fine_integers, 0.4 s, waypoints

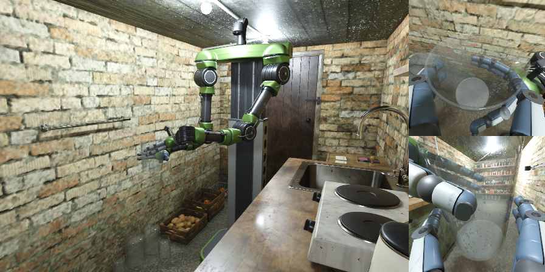R 560 -273 1005, 95 30 10, 30 -95 5, 126, tips 0 -75 146, 12 74 147, -12 74 147. L 561 -266 1049, 21 -89 -41, -98 -21 -3, 117, tips 0 68 146, 12 -67 147, -12 -65 147. Camera 1546 558 1326, -87 -47 -16, -47 88 -1
56008,-27311,100521,-19591,-3577,-21745,12610,0,-7486,14559,1152,7367,14672,-1151,7367,14673,56066,-26565,104940,16966,-13979,11286,11677,0,6821,14645,1151,-6653,14739,-1152,-6479,14736

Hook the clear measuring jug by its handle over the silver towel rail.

55989,-27303,100535,-19588,-3577,-21746,12161,0,-7036,14559,1151,6917,14672,-1151,6917,14673,56074,-26557,104967,16962,-13982,11294,10179,0,3775,15051,1151,-4991,15069,-1151,-3717,15038
